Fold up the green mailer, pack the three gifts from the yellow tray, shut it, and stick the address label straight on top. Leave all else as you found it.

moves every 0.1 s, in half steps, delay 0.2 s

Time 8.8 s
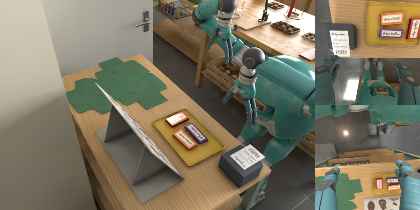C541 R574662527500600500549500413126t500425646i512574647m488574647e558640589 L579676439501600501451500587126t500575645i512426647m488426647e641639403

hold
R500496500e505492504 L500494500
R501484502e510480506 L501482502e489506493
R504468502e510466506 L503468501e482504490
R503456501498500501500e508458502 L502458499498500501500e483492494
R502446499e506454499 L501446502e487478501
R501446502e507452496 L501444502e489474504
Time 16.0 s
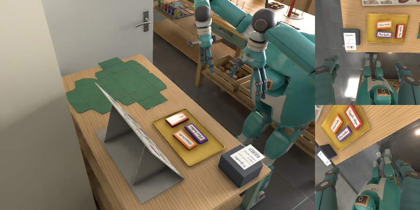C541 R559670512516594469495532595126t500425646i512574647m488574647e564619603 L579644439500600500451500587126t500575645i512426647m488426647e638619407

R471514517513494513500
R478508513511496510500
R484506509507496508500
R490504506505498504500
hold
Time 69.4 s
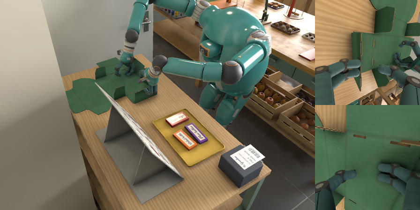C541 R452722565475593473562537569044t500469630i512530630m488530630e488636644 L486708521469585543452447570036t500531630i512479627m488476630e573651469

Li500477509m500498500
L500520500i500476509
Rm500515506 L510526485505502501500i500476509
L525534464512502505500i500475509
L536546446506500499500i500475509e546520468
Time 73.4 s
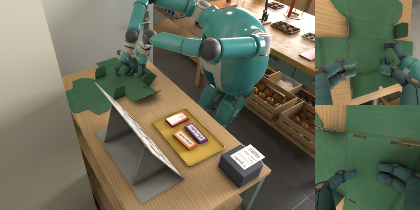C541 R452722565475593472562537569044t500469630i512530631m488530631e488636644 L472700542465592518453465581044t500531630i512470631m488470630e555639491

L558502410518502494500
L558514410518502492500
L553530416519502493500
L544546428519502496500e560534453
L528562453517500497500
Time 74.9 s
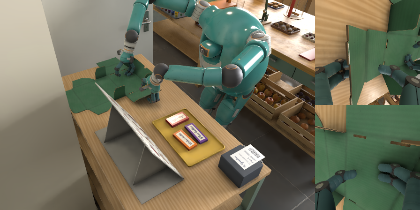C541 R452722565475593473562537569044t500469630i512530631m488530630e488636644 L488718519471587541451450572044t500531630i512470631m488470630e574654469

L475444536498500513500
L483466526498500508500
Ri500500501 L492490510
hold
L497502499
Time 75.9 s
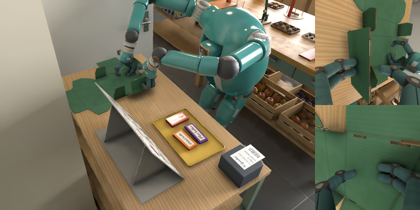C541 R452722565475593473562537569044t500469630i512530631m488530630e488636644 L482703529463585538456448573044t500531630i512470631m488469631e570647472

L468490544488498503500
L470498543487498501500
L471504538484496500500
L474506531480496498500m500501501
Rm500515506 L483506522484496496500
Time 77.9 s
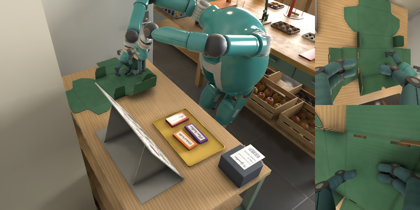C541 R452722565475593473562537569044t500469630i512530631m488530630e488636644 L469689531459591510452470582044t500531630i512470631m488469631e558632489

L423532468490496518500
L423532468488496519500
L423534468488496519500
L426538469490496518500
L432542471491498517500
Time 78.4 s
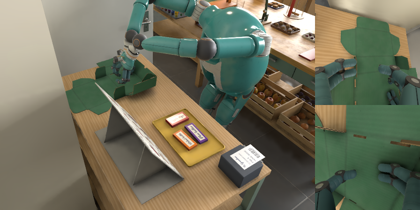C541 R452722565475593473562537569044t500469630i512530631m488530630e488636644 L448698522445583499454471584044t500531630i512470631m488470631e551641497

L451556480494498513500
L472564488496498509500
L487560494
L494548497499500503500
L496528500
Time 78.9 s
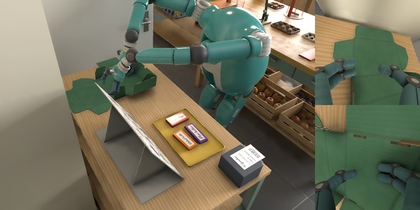C541 R452722565475593473562537569044t500469630i512530631m488530630e488636644 L436711517436577493456471585044t500531630i512470631m488470631e546654508

L497512499
hold
hold
L509504507500498493500
L517504513503498485500
L516502516503498485500
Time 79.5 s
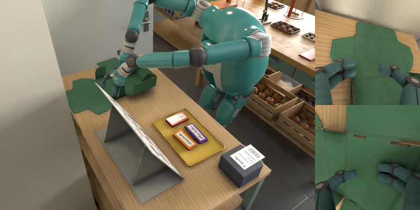C541 R452722565475593473562537569044t500469630i512530631m488530630e488636644 L435715517435576493456470585044t500531630i512470631m488470631e545658509

L514502512502500487500
Rm500515507 L513496511503502489500
L514490512502502487500
L517486518503502485500m500501499
L520484523503504485500
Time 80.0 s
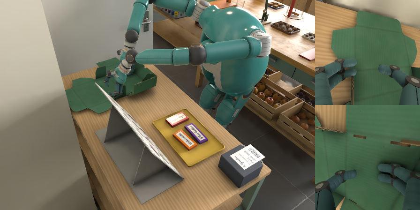C541 R452722565475593473562537569044t500469630i512530631m488530630e488636644 L440715519444583494453474584044t500531630i512470631m488469631e545655511

L523482524m500502499
Ri500501501m500513507 L528480523502502499500
L530482524499502505500m500503499e518458452
L531488526496500509500
Rm500512507 L531494528494500510500m500504499
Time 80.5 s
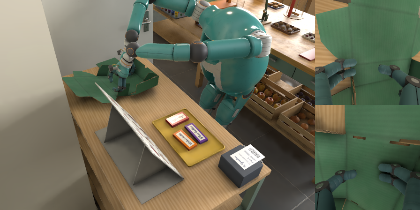C541 R453722565476593473562536569045t500469630i512530631m488531631e488636644 L446710524451587496453477585045t500531630i512470631m488468631e546650508

L532500530494500510500m500503499
Rm500511507 L533506529496498509500
L531512526495498508500
Rm500511506 L529516525495500508500
Ri500501500 L528520523496500509500
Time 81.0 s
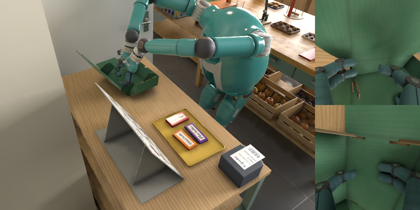C541 R453722565476593473562536569045t500469630i512530631m488531631e488636644 L453706529443582492456478587043t500531630i512470631m488472630e550640499

L524522521496498509500m500497502
Ri500501500m500511506 L519522517495498508500m500495503
L513522511496500505500m500494504
L509520507499500503500m500493504
Rm500511506 L502520503501500502500m500493505
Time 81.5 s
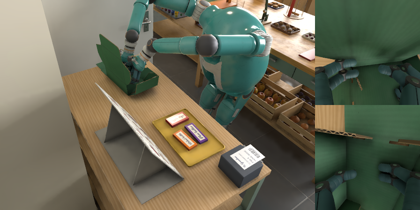C541 R453722565476593473562537569044t500469630i512530631m488530631e488636644 L461707535436576486457480588041t500531630i512470630m488475628e552637498

L501520502m500493505
Rm500510506 Lm500492505
L498520501503500501500m500492505
Lm500492505
Lm500491506
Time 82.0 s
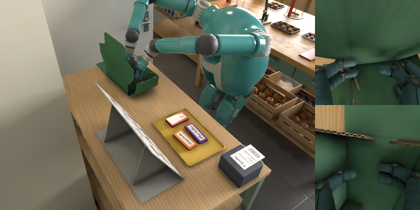C541 R453722565476593473562537569044t500469630i512530631m488530631e488636644 L463707536435574485458481589042t500531630i512470631m488473629e552637498

Rt500497501i500505502m500515507
R494516501t500494507i500516514m500528516
R494500501t500486515i500519517m500527518 Lm500491505
R493470504499502503500t500486514i500518515m500523515
R492450507501504502500i500515509m500519508
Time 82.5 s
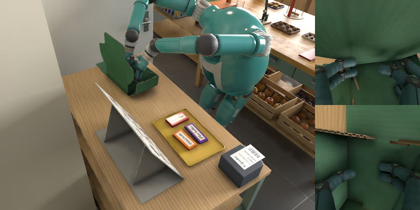C541 R452720565475593472562537569052t500465633i512534637m488534638e488635644 L463707536435574485458481589043t500531630i512470631m488471630e552636498

R491424505501506502500i500512504m500518502 Lm500490505
R493408504500508500500i500500499m500501500e516454511
R502426527506516494500i500495498m500493498 Lm500489506
R508448553511524487500i500494497
R515472573512530481500m500494498
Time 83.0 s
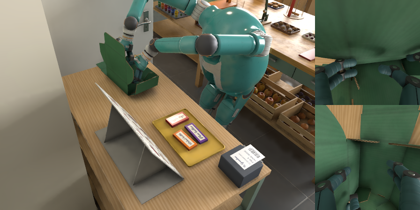C541 R451702567474593475566536566083t500452645i512551649m488554649e490627648 L462707537435574485458481589043t500531630i512470631m488471630e552636498

R521492578516532479500i500499499
R518502570515528482500
R514502555512522486500
R508504530507512491500 Lm500489505
hold
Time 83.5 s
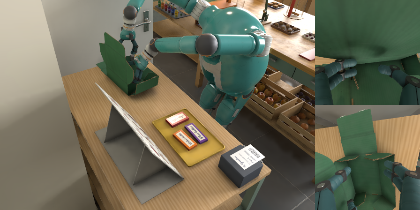C541 R457696586485598491586517549077t500452645i512546647m488546647e494622656 L462707537435574485458481589043t500531630i512470631m488471631e552636498

R497504499
hold
hold
hold
R496506498
R494506497
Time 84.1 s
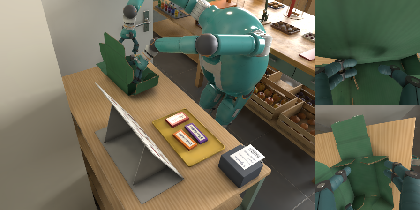C541 R457696589487599494587515546077t500452645i512546647m488546647e495622658 L462707537435574485458481589043t500531630i512470631m488470631e552636498

Lm500489504
hold
hold
hold
R499506498
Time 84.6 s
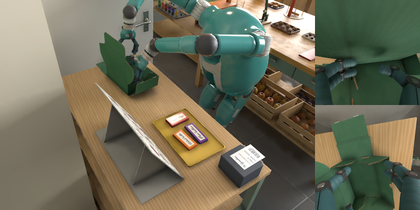C541 R457696588487599494587514546077t500452645i512546647m488546647e495623658 L462707537435574485458481589044t500531630i512470631m488470631e552636498

R501518497500496500500
R501532497501490497500
R501536497 Lm500490505
R496532498
R487518489
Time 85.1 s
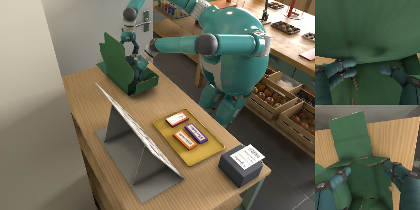C541 R458701588488599493586514550077t500452645i512546647m488546647e494624657 L463707537435574485458481589044t500531630i512470631m488470630e552636498

R474504480501500497500
R470496476e491500466
R468500477 Lm500491505
R468502477i500496501
R469506479500500500500i500495501
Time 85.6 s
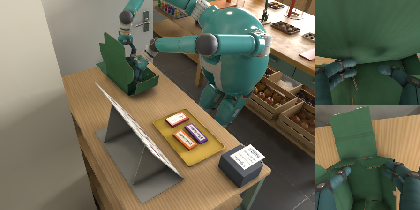C541 R453702585490599494586512550078t500452645i512550646m488546647e492626652 L463707537435574485458481589044t500531630i512470631m488470630e552636498

R468514477502500496500i500494501
R469518479505500492500
R477520485506500490500i500496501
R489518493506500490500
R494516497506500490500
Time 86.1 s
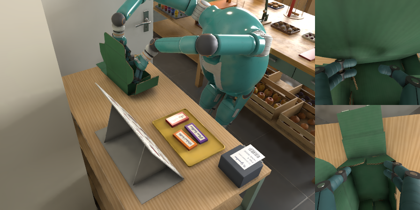C541 R446703579494600497586506551076t500452645i512545646m488546647e489629642 L463707537435574485458481589044t500531630i512470631m488470630e552636498

R496516498504500491500
hold
Ri500499501
Lm500491505
Rt500499501
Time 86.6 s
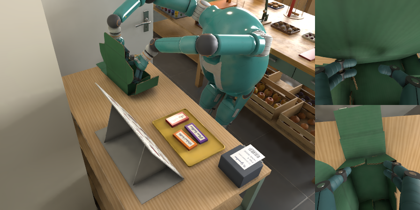C541 R445704579501600500586499551075t500453645i512545647m488546647e488632636 L463707537435574485458481589044t500531630i512470631m488470630e552636498

Ri500501500
L500520496
Ri500502500 L508502498504498495500
Ri500502500 L516478500507494491500e510472497
L526446501509492488500m500494503
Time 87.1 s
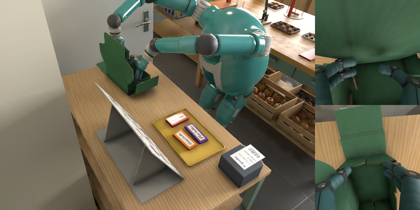C541 R445704579500600500586500551075t500454645i512545647m488546647e488632636 L463707537435575485458481589044t500531630i512470631m488469631e552636498

Rt500497501i500501500 L537424497510494485500m500503498
L550438475514498485500m500507496
Rt500497501 L558460452520502486500m500508496
L559480435523506491500m500505497
Rt500498500i500499500 L560494428525510495500
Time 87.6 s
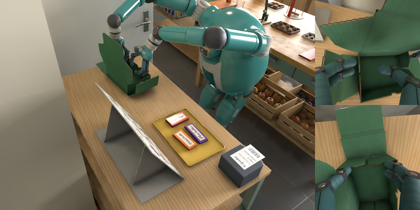C541 R445704578500600500586500551077t500453646i512547647m488546647e488631637 L474692533445583490452479585045t500531630i512470631m488467633e558626493

R499518503 L557512423527512498500e591520407
L551522421529512502500
Ri500498500 L543536419523510507500
R501518502504500495500t500501500i500499500 L534550424513508511500
Rt500505500i500496500m500497500 L519564438503504512500
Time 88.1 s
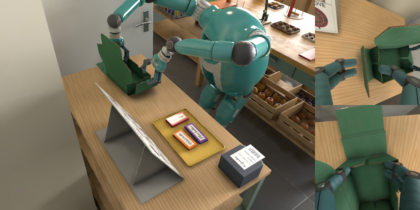C541 R445704578500600499586501551079t500451645i512548647m488546647e489631637 L490692514446583515459459581044t500531630i512470631m488470631e581629469

Rt500509500i500494500m500494500 L503572454494502513500
Rt500509500 L491570480493500509500
Rt500505500m500497500 L486558499e481522504
Rt500502500i500498500m500501500 L489534504498500501500e482510506
Rt500500501i500499500
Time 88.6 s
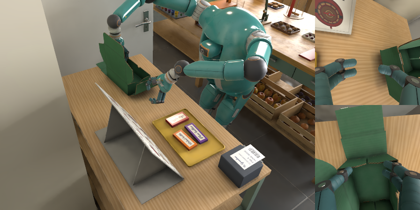C541 R445704578500600500586500551070t500456645i512544646m488541647e488631636 L492709502439577517466455582044t500531630i512470631m488470631e592640460

Ri500500501m500503500
Rt500499501 L498500501
Rt500499500i500501500m500502500
Rt500498500m500502500 L495500503
L480484521498500501500
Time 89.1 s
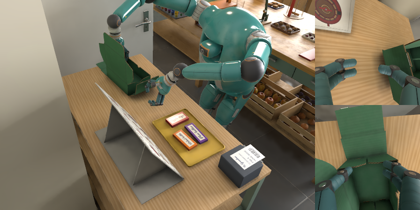C541 R445704578500600500586500551071t500456645i512544647m488544647e488631636 L492711503438577517466455583044t500531630i512470631m488470631e590641460

Ri500501500 L463466540
L454462552498500501500
L453470558
L454480560499500503500
L454492560498500504500e446498539
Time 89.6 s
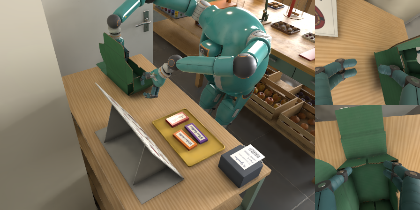C541 R445704578500600500586500551073t500455645i512545646m488545647e488631636 L484705512438577516467456583043t500531630i512470631m488470631e583640464

L452502561498500504500e444502542
L452514561498500504500e443512545
L459524552494498501500
L467526543490494499500
L480526528485490495500t500501500
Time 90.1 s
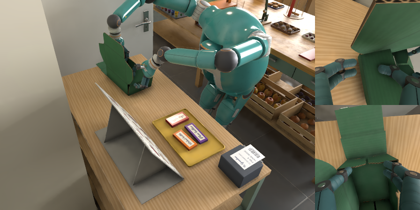C541 R445704578500600500586500551073t500455645i512545646m488545647e488631636 L472705528436575514468457584043t500530629i512470631m488470631e568641475

L492526514478486490500
L497522506475482485500
L500520507475480482500
L501522506475480485500
L500520504476482486500t500501501
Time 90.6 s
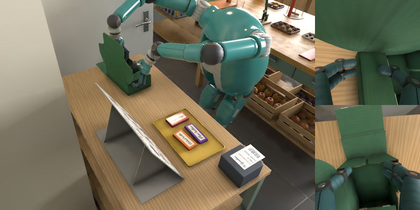C541 R445704578500600500586500551073t500455645i512545646m488545647e488631636 L469710533442581493455476586043t500531629i512470631m488470631e557641488

L498514504477482485500
L495508503480486486500
L495504503489492493500
L498502501496496498500t500500501
L499502498
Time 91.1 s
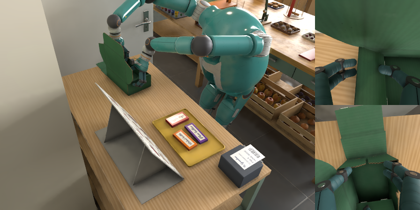C541 R445704578500600500586500551073t500455645i512545646m488545647e488631636 L469714534456584469441499580044t500531629i512470631m488470631e548641504

hold
hold
L496512498501500497500t500499500i500504500m500504500
L498520497502500496500i500505500m500505500
L499524494502500496500i500505500m500505500
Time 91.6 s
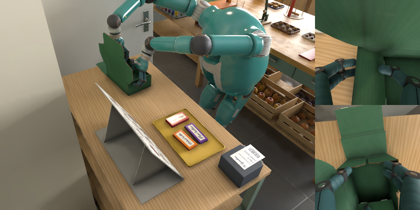C541 R445704578500600500586500551073t500455645i512545646m488545647e488631636 L469714534456584468440500580044t500531630i512470631m488470631e547641506

L500522493502500496500t500499500i500500499m500500499
L500520493502500496500t500494499i500502499m500503499
L499516494502500496500t500496499i500501499m500501499
L498514492t500496499i500502500m500502500
L499512491t500497499i500502500
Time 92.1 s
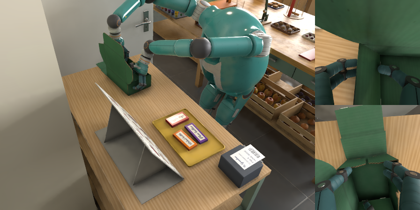C541 R445704578500600500586500551073t500455645i512545646m488545647e488631636 L469719532459586470440500580038t500529629i512474630m488474630e547644505

Lt500497500m500501500
Li500502500m500502500
R497502499500500500500 L497502499t500497500
Lt500497500i500502500m500502500
Lt500497500
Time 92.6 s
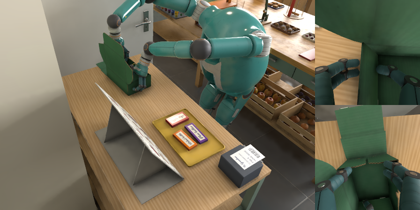C541 R445704578500600500586500551073t500455645i512545646m488545647e488631636 L470721531460586470440500580033t500526629i512476630m488476630e547645504

Rt500499500 Lt500497500i500502500m500502500
hold
Lt500496499i500502499m500503499
Ri500501500 Li500503499
R504506502501500497500 L502504499t500495498i500504499m500504499
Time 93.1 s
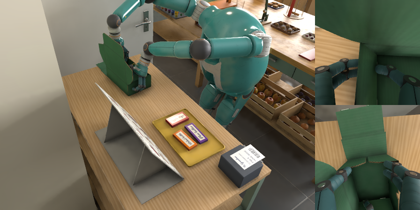C541 R445704578500600500586500551074t500454645i512545646m488545647e488631636 L469721531460586470440500580029t500524629i512478630m488478630e547645504

R506510506502502496500 L505506497t500495498
R506512506502502496500 L506508494t500494498i500504499m500504499
R503512505502500496500m500501499 L503510494t500493497i500504499m500504499
Rm500501500 L500510493t500492497i500504499m500504499
L500508493t500492497i500504499m500504499
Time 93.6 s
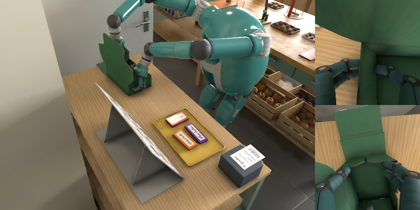C541 R445704578501600500587499550077t500451645i512545646m488545647e488631636 L470721531460586470440500580026t500524629i512480629m488480629e548645504

Ri500501500 L502512492t500491497i500504499m500504499
Rt500503501i500502501 L502518492i500504499m500504499
L500516493496500505500t500491496i500505499m500505499
Rt500504501 L500510496491500512500i500505499m500505499
L501508497485500518500t500493498i500505499m500505499
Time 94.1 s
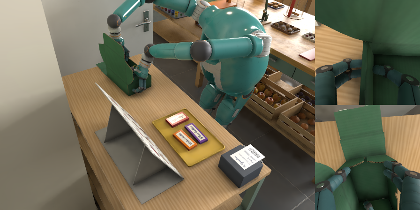C541 R445704578501600500586499550078t500451645i512545646m488546647e488631636 L470723530459586470440499580016t500518627i512484628m488484628e548646503

Rt500504501 L501508497482500520500t500492498i500505499m500505499
Ri500503500 L499512498487500517500t500492498i500506498m500506499
Rt500505501 L499520498493500511500t500491496i500508497m500507498
Rt500505500 Lt500490495i500509496m500509497
L501524497494502506500i500510496
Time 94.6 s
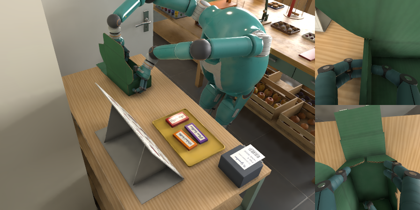C541 R445704578501600500586499550078t500451646i512546647m488546647e488631636 L470723529449577462440499580012t500515627i512486630m488486629e547645504

Lt500490495m500510497
Rt500506500 L500522500
hold
hold
hold
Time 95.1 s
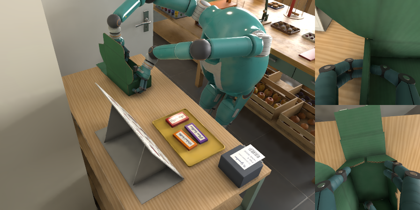C541 R445704578501600500586499550078t500452646i512547647m488546647e488631636 L470723529450577461439500579008t500512628i512487629m488487629e547646505

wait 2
Rt500505500
hold
L500526500t500495497i500507497m500507498
L498530501t500496497i500506497m500506498
Ri500502500 L498534501t500497498i500505498m500505499
Rt500503501 L500538500
L500540500t500498498
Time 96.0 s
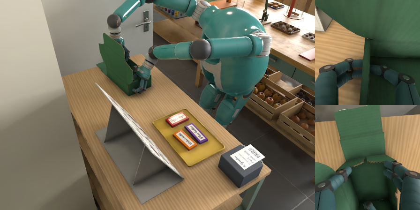C541 R445704578501600500586499550075t500454645i512546647m488546647e488632636 L470723529450577461439501579008t500512628i512487630m488487629e547646505

L499538498494504510500t500498499i500504499m500504499
Rt500502501 L500530500t500499499
Rt500502500 L500518500
Ri500501500 L497510499494504510500
Rt500501500 L498502501496504509500
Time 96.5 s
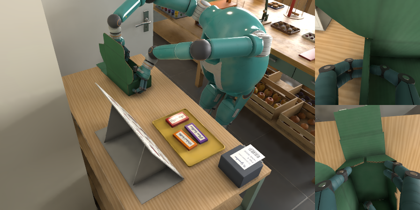C541 R446704579501600500586499550075t500454646i512547647m488546647e488631636 L470723529451578461439500579008t500511627i512487630m488487629e547646505

Rt500500501 L498500501
Ri500499500 Lt500497499i500505498m500505499
Rt500499501
Rt500498500 L498502501
Ri500499500 Li500504498
